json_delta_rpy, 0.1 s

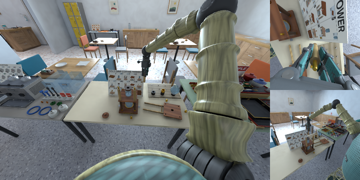R 801 -497 285, 1 0 -100, 49 -87 1, 21. Base. Head -27 41. Camera 126 -44 771, 67 -34 -66, -45 -89 0

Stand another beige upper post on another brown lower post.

{"arm": {"position": {"x": 0.2, "y": 27.5, "z": 5.8}, "grip": 0.00}}
